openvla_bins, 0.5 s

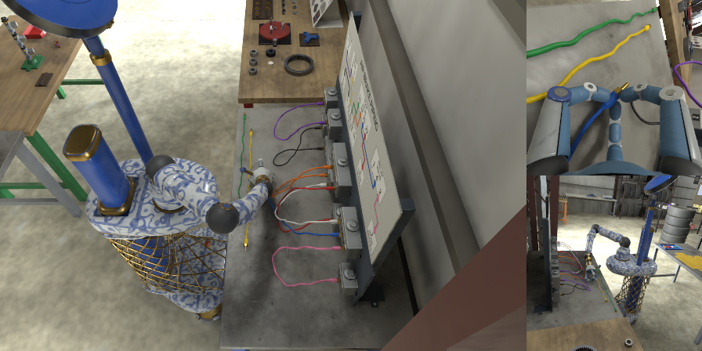R -10 -23 1598, -5 -31 95, 83 -55 -13, 14, tips 0 -15 131, 15 9 130, -11 8 132. Base. Camera 1305, -3 -59 -81

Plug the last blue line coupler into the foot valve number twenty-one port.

131 120 69 117 151 158 23 128 127 128 129 128 128 128 128 129 128 128 128
